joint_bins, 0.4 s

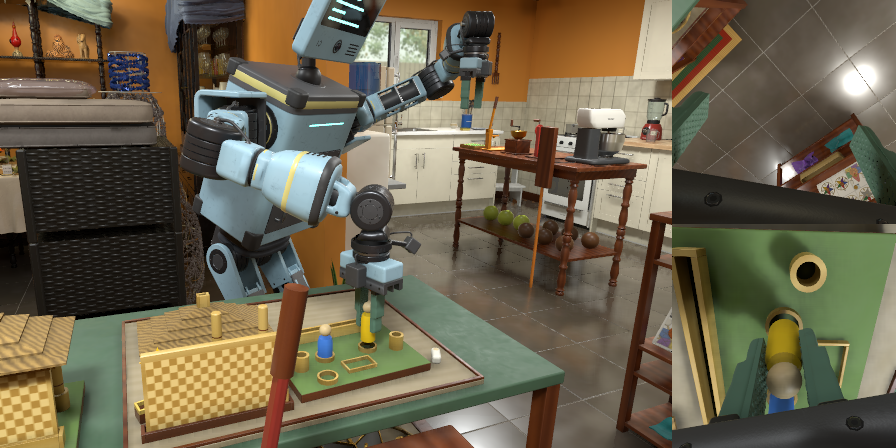R joints 110 60 -105 81 -88 74 -50, 527 -446 78, 0 0 -100, 95 -31 0, 24. L joints 141 42 -84 89 -67 115 -127, 468 251 448, 0 0 -100, 0 100 0, 110. Torso joints 448. Base. Camera 907 -1187 467, -50 83 -25, 85 52 2

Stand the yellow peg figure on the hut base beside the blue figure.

121 126 127 125 126 121 128 0 128 128 128 128 128 128 128 255 128 128 128 128
